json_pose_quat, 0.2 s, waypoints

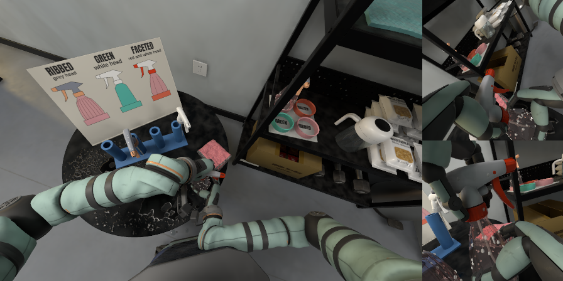R 444 -57 68, 71 49 -50, 56 -83 -1, 59, tips 13 5 105, 18 75 106, 3 78 105. L 442 -60 153, -1 0 -100, -44 90 0, 27, tips 12 -18 104, 17 -57 105, 3 -58 105. Base. Head -12 34. Camera 333 -18 637, 41 -17 -89, -17 -98 10
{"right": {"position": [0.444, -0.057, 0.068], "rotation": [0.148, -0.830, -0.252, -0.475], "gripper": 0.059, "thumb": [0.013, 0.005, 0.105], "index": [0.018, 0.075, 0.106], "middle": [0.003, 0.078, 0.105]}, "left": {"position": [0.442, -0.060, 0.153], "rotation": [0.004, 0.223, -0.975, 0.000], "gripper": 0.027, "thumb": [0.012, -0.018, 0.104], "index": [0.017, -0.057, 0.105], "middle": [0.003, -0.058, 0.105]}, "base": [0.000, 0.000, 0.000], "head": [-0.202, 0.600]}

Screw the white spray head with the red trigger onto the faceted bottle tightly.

{"right": {"rotation": [0.161, -0.820, -0.278, -0.473], "gripper": 0.045, "thumb": [0.012, 0.030, 0.102], "index": [0.017, 0.058, 0.105], "middle": [0.004, 0.069, 0.104]}, "left": {"position": [0.443, -0.059, 0.154], "rotation": [0.010, 0.003, -1.000, 0.001], "gripper": 0.012, "thumb": [0.014, -0.045, 0.095], "index": [0.017, -0.040, 0.099], "middle": [0.004, -0.048, 0.102]}}
